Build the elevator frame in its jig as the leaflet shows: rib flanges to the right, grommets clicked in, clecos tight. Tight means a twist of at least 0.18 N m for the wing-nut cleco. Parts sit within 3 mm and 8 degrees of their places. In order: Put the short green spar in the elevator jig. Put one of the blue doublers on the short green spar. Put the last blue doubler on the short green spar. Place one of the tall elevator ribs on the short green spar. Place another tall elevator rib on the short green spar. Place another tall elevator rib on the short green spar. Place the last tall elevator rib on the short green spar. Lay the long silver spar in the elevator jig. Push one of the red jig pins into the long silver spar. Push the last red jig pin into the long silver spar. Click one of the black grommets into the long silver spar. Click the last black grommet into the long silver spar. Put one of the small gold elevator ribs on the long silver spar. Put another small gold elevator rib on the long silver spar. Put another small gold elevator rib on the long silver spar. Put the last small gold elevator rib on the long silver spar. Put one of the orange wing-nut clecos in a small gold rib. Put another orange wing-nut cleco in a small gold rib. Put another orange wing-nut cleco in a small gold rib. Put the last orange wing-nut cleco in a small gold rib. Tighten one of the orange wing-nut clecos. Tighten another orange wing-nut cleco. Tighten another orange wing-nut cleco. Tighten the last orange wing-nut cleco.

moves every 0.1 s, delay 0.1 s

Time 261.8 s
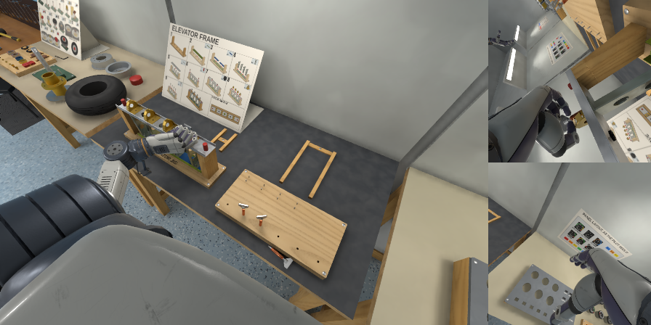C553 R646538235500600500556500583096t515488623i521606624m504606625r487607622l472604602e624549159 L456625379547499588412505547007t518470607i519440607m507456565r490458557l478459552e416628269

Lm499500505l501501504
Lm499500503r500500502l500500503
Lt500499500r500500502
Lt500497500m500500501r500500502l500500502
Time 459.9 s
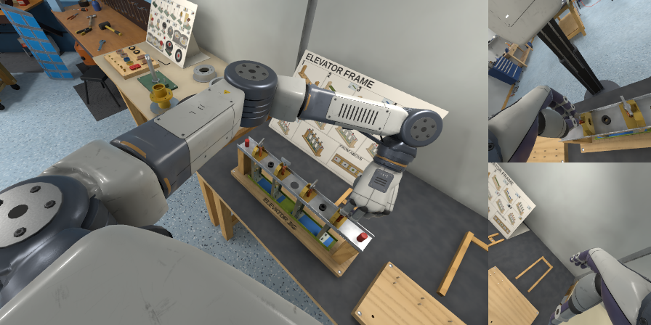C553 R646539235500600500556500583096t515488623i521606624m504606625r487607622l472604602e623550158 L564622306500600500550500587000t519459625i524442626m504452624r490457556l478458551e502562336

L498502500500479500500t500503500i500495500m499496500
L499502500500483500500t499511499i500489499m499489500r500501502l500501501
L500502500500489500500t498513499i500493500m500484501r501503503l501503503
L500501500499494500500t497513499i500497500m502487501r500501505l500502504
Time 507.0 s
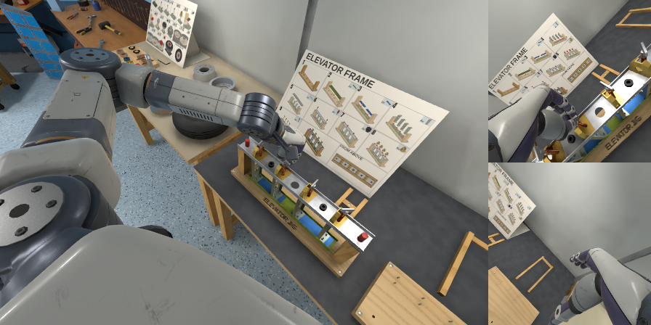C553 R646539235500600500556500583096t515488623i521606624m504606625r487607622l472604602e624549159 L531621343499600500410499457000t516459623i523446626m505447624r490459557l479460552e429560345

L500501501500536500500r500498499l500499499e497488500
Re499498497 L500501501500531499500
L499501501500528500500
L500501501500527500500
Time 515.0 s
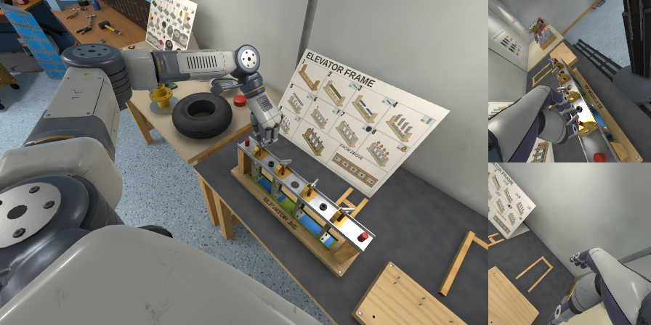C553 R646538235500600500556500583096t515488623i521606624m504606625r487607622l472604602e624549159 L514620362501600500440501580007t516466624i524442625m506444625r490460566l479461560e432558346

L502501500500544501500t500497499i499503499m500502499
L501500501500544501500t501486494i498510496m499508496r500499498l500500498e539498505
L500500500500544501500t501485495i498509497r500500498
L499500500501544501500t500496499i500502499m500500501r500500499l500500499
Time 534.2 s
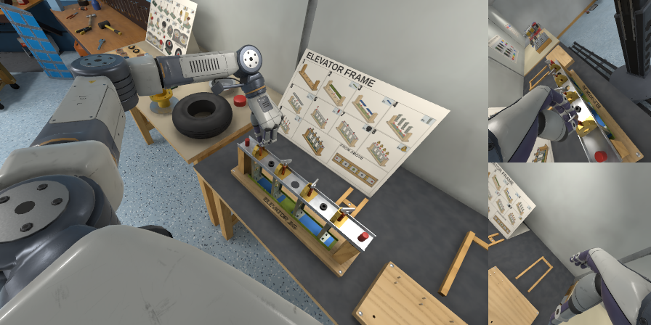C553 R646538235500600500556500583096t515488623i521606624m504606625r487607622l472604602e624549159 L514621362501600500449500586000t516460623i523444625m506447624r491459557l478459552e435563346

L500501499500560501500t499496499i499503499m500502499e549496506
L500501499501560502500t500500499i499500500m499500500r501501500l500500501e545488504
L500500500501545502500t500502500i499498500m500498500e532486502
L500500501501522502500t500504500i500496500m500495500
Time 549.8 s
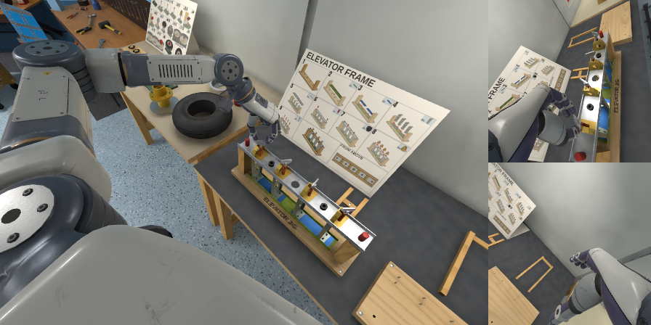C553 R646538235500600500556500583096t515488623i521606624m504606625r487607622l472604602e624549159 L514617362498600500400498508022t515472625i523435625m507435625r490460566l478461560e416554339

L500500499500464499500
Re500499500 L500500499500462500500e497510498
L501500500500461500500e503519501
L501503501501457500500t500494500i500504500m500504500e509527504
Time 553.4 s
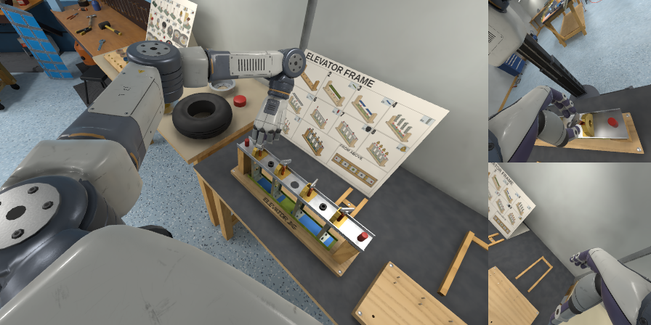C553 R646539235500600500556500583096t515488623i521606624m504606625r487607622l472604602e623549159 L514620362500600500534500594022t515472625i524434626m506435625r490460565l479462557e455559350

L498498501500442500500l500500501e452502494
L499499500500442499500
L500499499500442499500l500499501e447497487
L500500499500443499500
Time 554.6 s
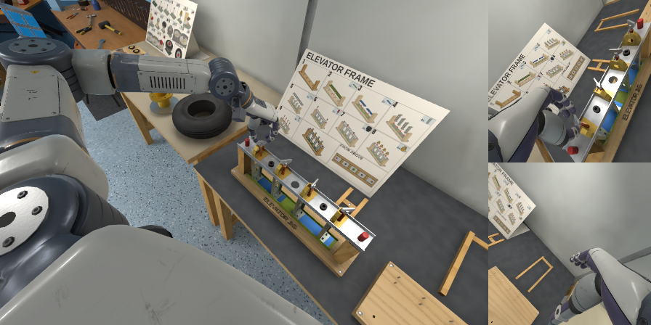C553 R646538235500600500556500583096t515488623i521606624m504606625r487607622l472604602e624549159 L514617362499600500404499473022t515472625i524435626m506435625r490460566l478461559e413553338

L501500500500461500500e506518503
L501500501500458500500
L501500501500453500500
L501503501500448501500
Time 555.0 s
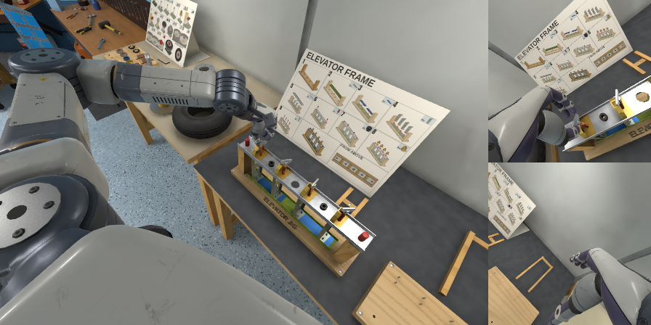C553 R646538235500600500556500583096t515488623i521606624m504606625r487607622l472604602e624549159 L514617362500600499434499425022t515472625i524435626m506435625r490460566l478461559e415558339

L501509501500445501500
L501512500501452501500t500494500i500506500m500504501
L500509500501473501500
L499503500500491501500t500494500i500506500m500505500
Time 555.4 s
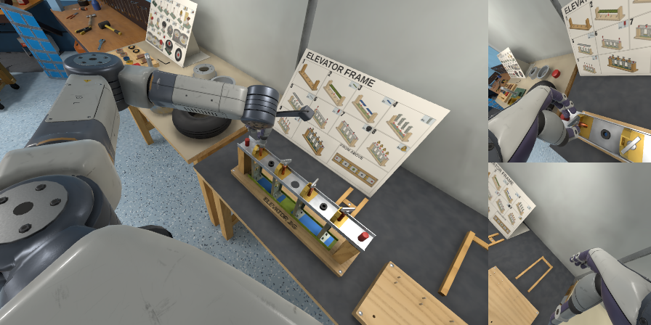C553 R646538235500600500556500583096t515488623i521606624m504606625r487607622l472604602e624549159 L514620362501600500502500400020t515471625i524436626m506435625r490460566l478461559e431563345

Lt500495500i500506500m500506500
L499500499t500495500i500506500m500506500
Lt500495500i500507500m500505500
Lt500495499i500506499m500506499
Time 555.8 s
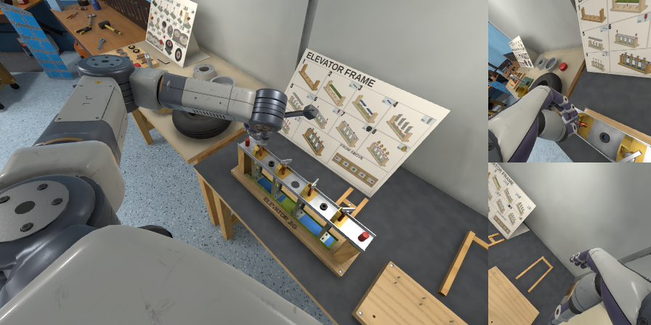C553 R646538235500600500556500583096t515488623i521606624m504606625r487607622l472604602e624549159 L514621362501600500510500401005t515464625i524444626m506443626r490460566l478461559e434564346

Li499505499m500503499
Lt502479491i496512495m499510495r500500498l501500499
Lt505464481i494519491m498516490r500500497l501500497
Lt507458474i494523487m498520487
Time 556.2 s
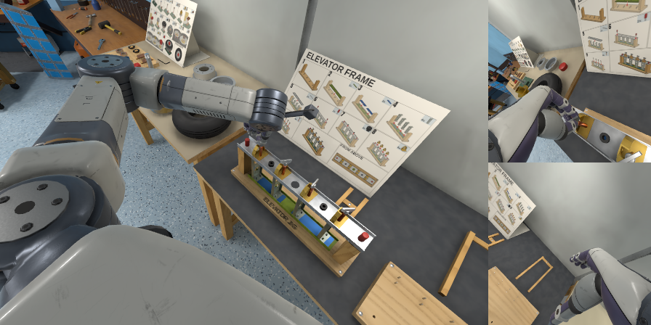C553 R646538235500600500556500583096t515488623i521606624m504606625r487607622l472604602e624549159 L514621362500600500510500401000t515460624i524447626m506446625r490460565l479461559e434564346

Lr500500497l501500497
Lt505460475i492521488r500500497l501499498
Li494522488l501499498
Lr500500497l500500498
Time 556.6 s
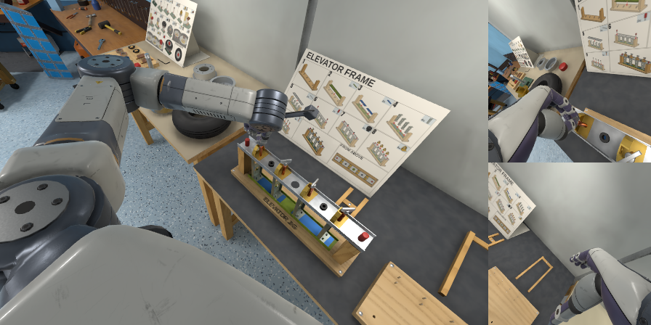C553 R646538235500600500556500583096t515488623i521606624m504606625r487607622l472604602e624549159 L514621362500600500510500401000t515459624i524447625m507446625r490460561l479460555e434564346

L500500499500506500500
L500500499500519500500r500499497l500500498e483494495
L500500499500530500500
L500500499500531500500
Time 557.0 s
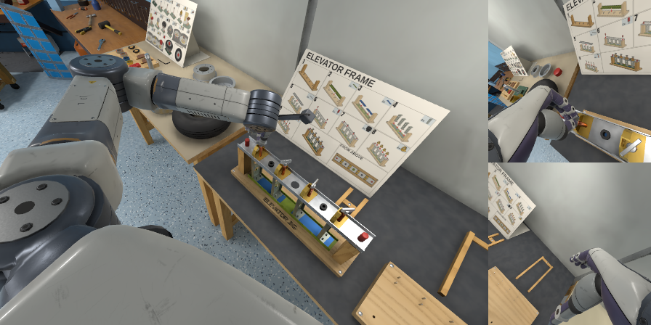C553 R646539235500600500556500583096t515488623i521606624m504606625r487607622l472604602e623549159 L514621362500600500492500400000t515459623i523446626m506446625r490460558l479460553e431563345

L500500499499528500500r500499498l500499499
L500500500499527500500
L500500500500527500500i494525487r500499499
L500500499500527499500
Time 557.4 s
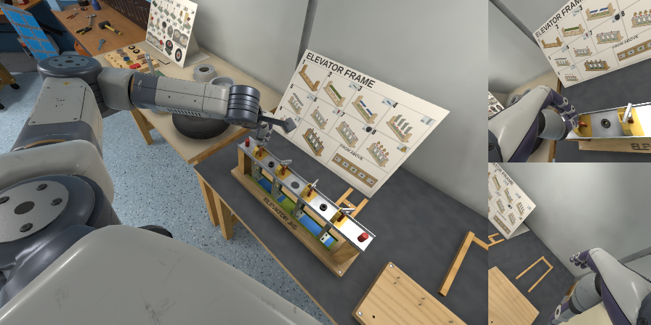C553 R646539235500600500556500583096t515488623i521606624m504606625r487607622l472604602e624549158 L514622362499600500452500412000t516459623i523446626m506447625r490459556l478459552e420561341

L500500499500527499500
L501500499499527500500t505461476r500498499l500499499e490492495
L501501499499527501500
L501501498500527500500
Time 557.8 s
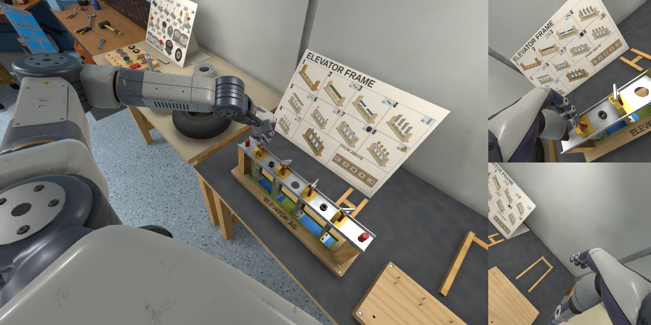C553 R646538235500600500556500583096t515488623i521606624m504606625r487607622l472604602e624549158 L514621362500600500422500438000t517459624i524445626m506448624r490457556l478459551e414559338

L500501498500525500500m498516490
L500501498500518500500
L501501498500512500500
L501501498499510501500t502460475i493527486m498514491
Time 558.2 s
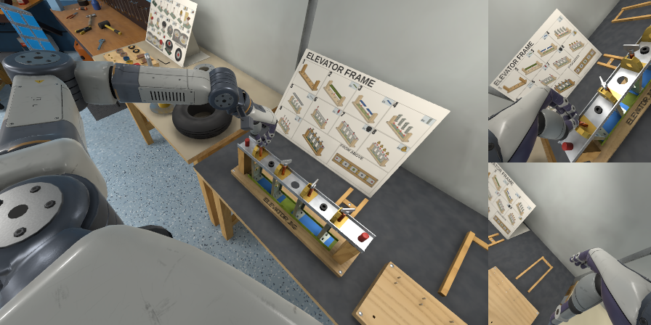C553 R646538235500600500556500583096t515488623i521606624m504606625r487607622l472604602e624549159 L514621362500600500407500464000t518459624i524445626m507450624r490457556l478458551e412558337

L501501498499510501500
L500501498500510501500
L500501498500509500500m498512492
L500501498500509500500
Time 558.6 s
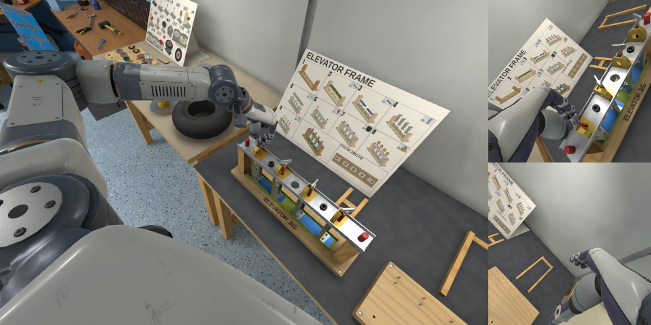C553 R646538235500600500556500583096t515488623i521606624m504606625r487607622l472604602e624549159 L514621362500600500403500477000t519459624i524444627m506450623r490457556l478458551e412558337

L500501498500510501500
L501501497500510501500t499460475i493528485
L501501497499510501500
L500501497499510501500m497511493
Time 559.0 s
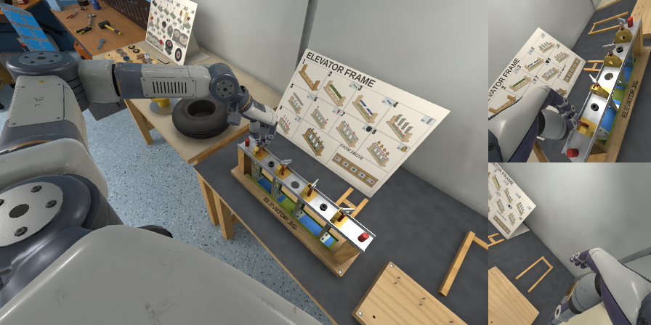C553 R646538235500600500556500583096t515488623i521606624m504606625r487607622l472604602e624549159 L514621362501600501401501489000t520460624i524444627m508451623r490457556l478458551e413558337

L500501497500513501500
L500501497500519501500e509501505
L500501497499522501500
L500501497499518501500t498460475m497510494
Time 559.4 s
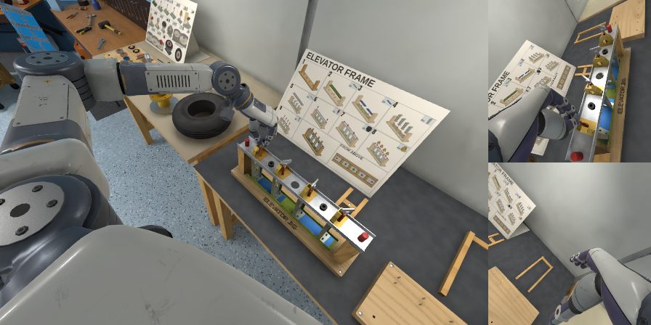C553 R646538235500600500556500583096t515488623i521606624m504606625r487607622l472604602e624549159 L514621362501600501401501511000t520460624i524444627m508451623r490457556l478458551e415559338

L500501497500513501500
L500501497500511501500
L500501497500511501500t496460475m497508495
L500501497499511502500
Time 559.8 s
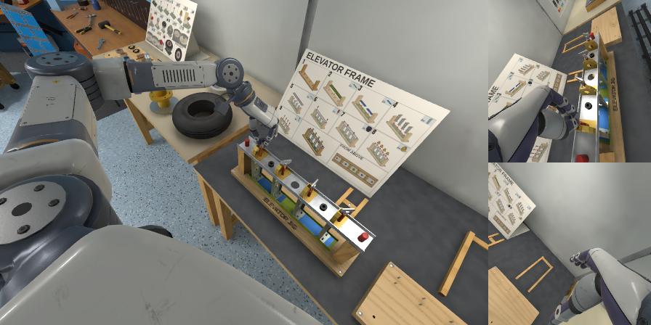C553 R646538235500600500556500583096t515488623i521606624m504606625r487607622l472604602e624549159 L514621362501600501404501528000t520460624i524444627m508452623r490457556l478458551e418560340

L500500500500500500500
Lt495460475m500505497
hold
hold
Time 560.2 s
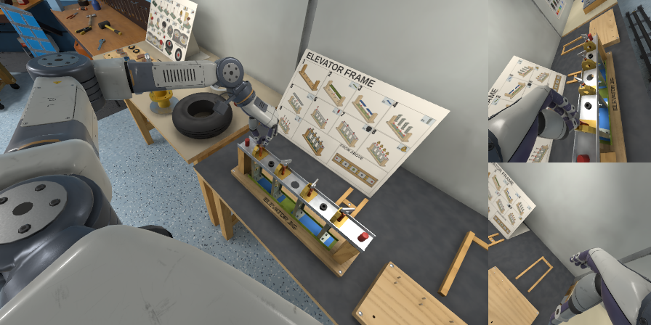C553 R646538235500600500556500583096t515488623i521606624m504606625r487607622l472604602e624549159 L514621363502600501404501529000t520460624i524443627m505453622r490457556l478458551e418560340

hold
L500500498499491501500t498463479i494526487m500504498
L500501497499482502500t496482492i497512495m500502499
L500501497499482502500t500501500i500499500m500500499
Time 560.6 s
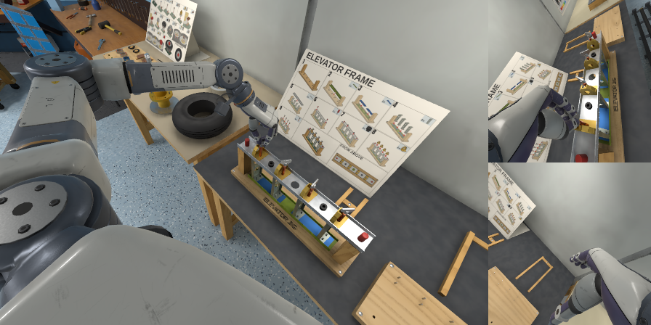C553 R646538235500600500556500583096t515488623i521606624m504606625r487607622l472604602e624549159 L514621362501600500402501520000t519460624i524444627m505452623r490457556l478458551e417560339

L500501497499485501500t501503500i501497500m500499499
L500501498500490500500t501504500i500495500m500497499
L500501499500494500500t500511500i501487500m500488501r500501502l500501501
Lt497512500i500491499m500485502r500502506l501502505
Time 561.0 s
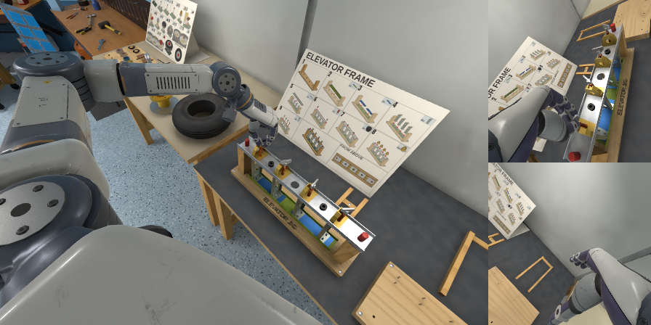C553 R646538235500600500556500583096t515488623i521606624m504606625r487607622l472604602e623549159 L514621362500600500400500501005t519464624i524440626m505448622r490457556l478458551e414559338

L499500500t497508500i500496499m501488502r500502504l500502504
Lt497502500m501495501r500503504l501501506
Lt498498500m501499501r500502504
L500498500l501500504
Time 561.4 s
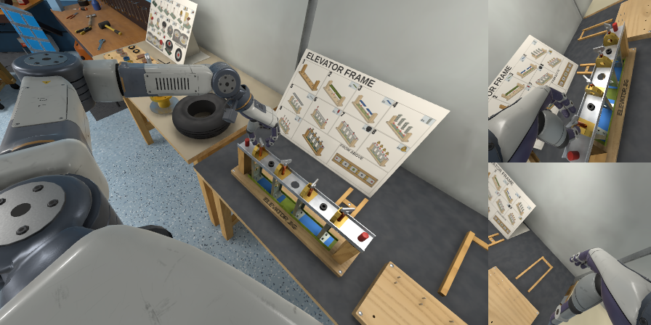C553 R646538235500600500556500583096t515488623i521606624m504606625r487607622l472604602e624549159 L514621362500600500400500500024t516473624i524434625m506435625r490460561l478461556e414559338

L499490500500498500500l500500502
L496479500500495500500i500501500r500500502
L485469501500490500500
L473462502500486500500r500499501
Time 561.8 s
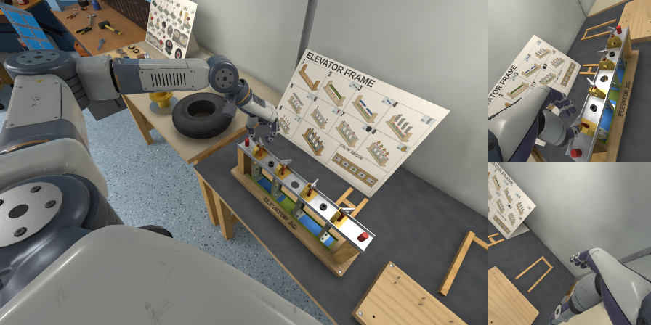C553 R646538235500600500556500583096t515488623i521606624m504606625r487607622l472604602e623549159 L513615362500600500400500495022t515471624i524434625m506434625r490461565l479461559e412558337

L466458502500484500500r500499501
L465456502500484500500
L464455503500484500500
L465456503500485501500
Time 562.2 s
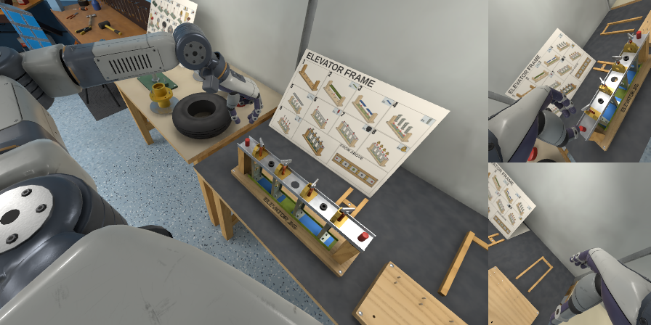C553 R646538235500600500556500583096t515488623i521606624m504606625r487607622l472604602e624549159 L499597363500600500404500472022t515471624i524435625m506434625r490460566l479460559e401553329

L466457503500485501500
L466457503499485500500
L465456503499485500500
L465456502500485501500
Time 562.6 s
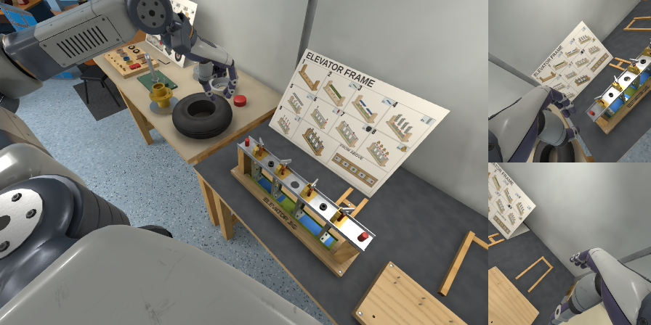C553 R646538235500600500556500583096t515488623i521606624m504606625r487607622l472604602e623549159 L483578364500600500413500451022t515471624i524435625m506434625r490460566l479460559e391552319

L466456502500485501500
L465456503500485501500
L466457504500486500500
L466456504500486500500
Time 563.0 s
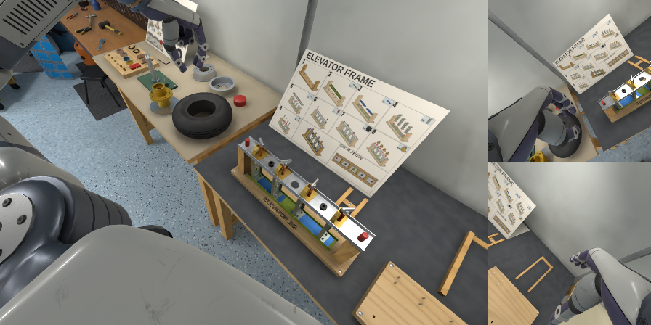C553 R646538235500600500556500583096t515488623i521606624m504606625r487607622l472604602e624549159 L468559365500600500426500433022t515471624i524435625m506434625r490460566l479460559e388551314

L467458503499486501500
L469461502499487501500
L476469502500490501500
L483477502500493501500
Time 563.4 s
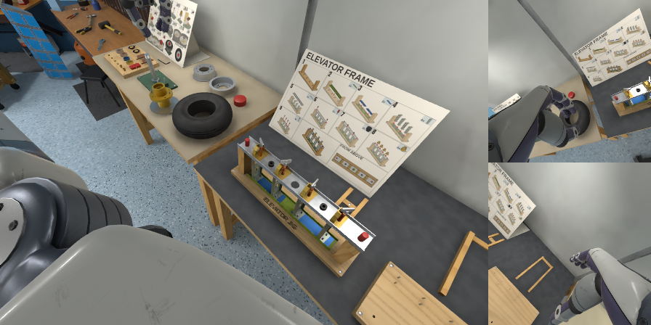C553 R646538235500600500556500583096t515488623i521606624m504606625r487607622l472604602e624549159 L455542366501600500441500419022t515471624i524435625m506434625r490460566l479460559e388550315

L491488502
L497496501
hold
L501500500500500500500
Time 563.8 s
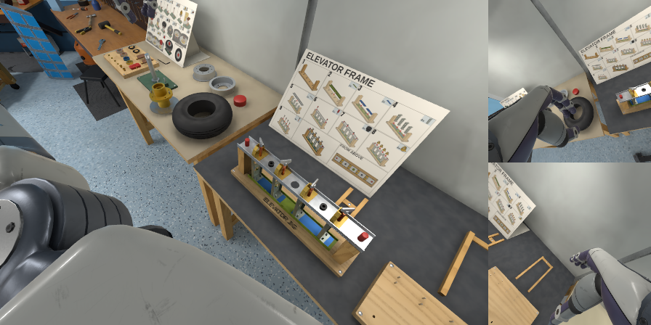C553 R646538235500600500556500583096t515488623i521606624m504606625r487607622l472604602e624549159 L451538366500600500445500417022t515471624i524435625m506434625r490460566l479460559e389549316

hold
hold
hold
hold
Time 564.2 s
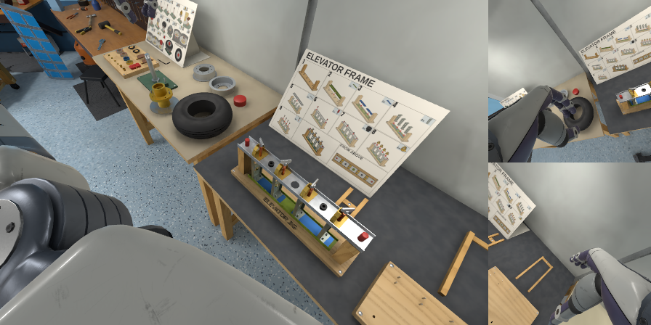C553 R646538235500600500556500583096t515488623i521606624m504606625r487607622l472604602e624549159 L451538366500600500445500417022t515471624i524435625m506434625r490460566l479460559e389549316

hold
hold
hold
hold
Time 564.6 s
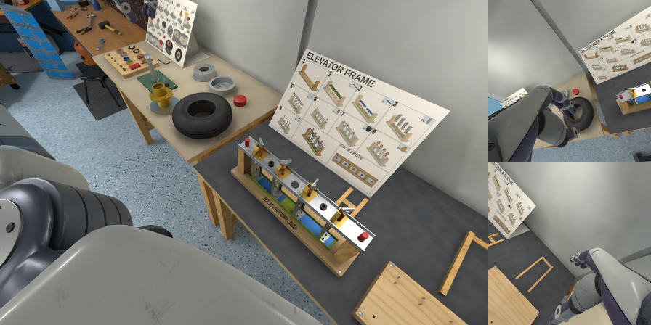C553 R646538235500600500556500583096t515488623i521606624m504606625r487607622l472604602e624549159 L451538366500600500445500417022t515471624i524435625m506434625r490460566l479460559e389549316

done
